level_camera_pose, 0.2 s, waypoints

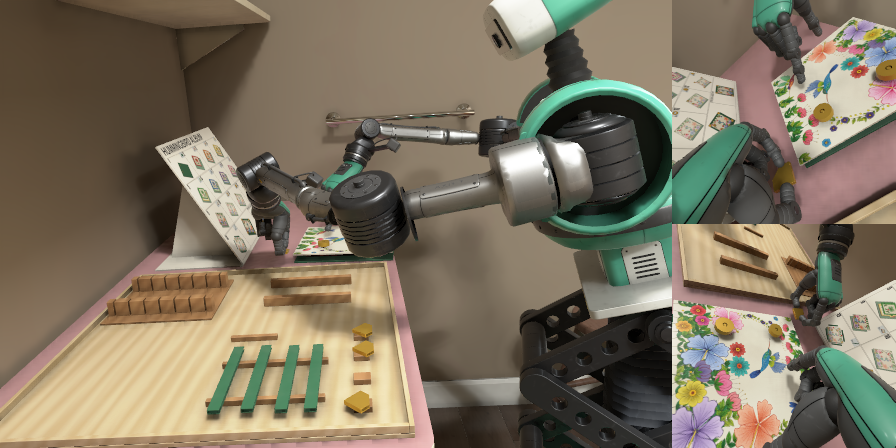R 1 338 1288, 1 100 1, -74 1 -68, 72, tips 15 -12 123, 16 106 124, 6 43 75, -10 40 67, -22 39 60. L -137 359 1132, -1 100 1, -4 1 -100, 11, tips 18 -29 106, 18 -64 108, 6 -45 63, -10 -43 56, -22 -42 51. Base. Camera 385, -2 26 97, 100 7 0
R500584572501600501426501432072t500500500i500500500m500500500r500500500l500500500 L466590533499600501496501400011t500500500i500500500m500500500r500500500l500500500 B500500500

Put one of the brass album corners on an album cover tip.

Rm500500501r500500501 L468590524499600501497501400000t500496498i501505498m500500501
